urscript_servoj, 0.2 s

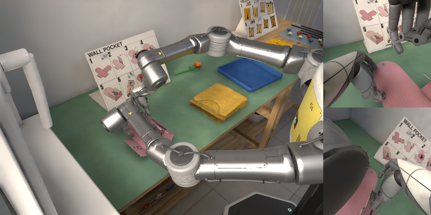R joints 91 27 -77 63 -114 88 -93, 722 -13 117, -13 5 -99, 84 -53 -14, 32, tips 14 17 123, 16 84 124, 6 47 80, -11 44 71. L joints 71 27 -63 57 97 -49 7, 790 4 18, -28 -37 -89, -83 56 2, 49, tips 11 -5 134, 18 -93 136, 6 -47 78, -11 -44 70. Torso joints 618. Base. Camera 380 790 858, 23 -74 -64, -95 -31 2
servoj([1.5924, 0.4731, -1.3450, 1.1070, -1.9891, 1.5317, -1.6304]) # right
rq_move(176) # right
set_thumb([0.014, 0.017, 0.123]) # right
set_index([0.016, 0.084, 0.124]) # right
set_middle([0.006, 0.047, 0.080]) # right
set_ring([-0.011, 0.044, 0.071]) # right
servoj([1.2400, 0.4635, -1.0930, 0.9891, 1.6941, -0.8483, 0.1292]) # left
rq_move(134) # left
set_thumb([0.011, -0.005, 0.134]) # left
set_index([0.018, -0.093, 0.136]) # left
set_middle([0.006, -0.047, 0.078]) # left
set_ring([-0.011, -0.044, 0.070]) # left
set_torso([0.618])
set_base([0.000, 0.000, 0.0000])

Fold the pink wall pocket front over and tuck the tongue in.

servoj([1.5268, 0.4386, -1.2841, 0.9910, -1.9405, 1.4469, -1.6184]) # right
rq_move(159) # right
set_thumb([0.013, 0.010, 0.128]) # right
set_index([0.016, 0.088, 0.128]) # right
set_middle([0.006, 0.047, 0.081]) # right
set_ring([-0.011, 0.044, 0.072]) # right
servoj([1.2212, 0.4537, -1.0906, 0.9751, 1.6958, -0.8347, 0.1012]) # left
rq_move(136) # left
set_thumb([0.011, -0.007, 0.134]) # left
set_index([0.016, -0.094, 0.136]) # left
set_ring([-0.011, -0.043, 0.069]) # left
set_torso([0.617])
set_base([0.000, 0.000, 0.0001])
